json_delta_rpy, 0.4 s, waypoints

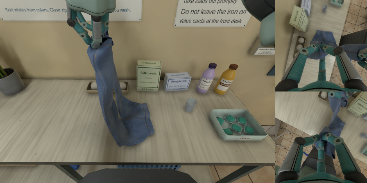R 440 117 1328, 30 25 -92, -4 -96 -27, 2, tips 0 -11 145, 9 1 147, -6 4 147. L 574 117 1328, 5 -51 -86, -71 -62 32, 2, tips 0 5 146, 2 -8 146, -14 -3 144. Base. Head 0 42. Camera 111 2 1448, 74 0 -67, 0 -100 0

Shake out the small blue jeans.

{"right": {"position": {"x": 1.1, "y": 32.3, "z": -29.9}, "rotation": {"roll": -0.5, "pitch": -1.4, "yaw": -1.7}, "grip": 0.27, "thumb": {"thumb_x": 0.0, "thumb_y": 27.3, "thumb_z": -18.4}, "index": {"index_x": -37.4, "index_y": -17.2, "index_z": -34.2}, "middle": {"middle_x": 35.5, "middle_y": -21.3, "middle_z": -35.5}}, "left": {"position": {"x": 1.7, "y": 31.6, "z": -30.8}, "rotation": {"roll": 2.3, "pitch": 1.8, "yaw": -0.3}, "grip": 0.25, "thumb": {"thumb_x": 0.0, "thumb_y": -28.6, "thumb_z": -21.7}, "index": {"index_x": -31.0, "index_y": 23.8, "index_z": -33.1}, "middle": {"middle_x": 31.9, "middle_y": 13.1, "middle_z": -24.1}}, "base": {"forward": 0.0, "left": -0.4, "turn_left": 0.0}, "head": {"pan": 0.1, "tilt": -0.3}}
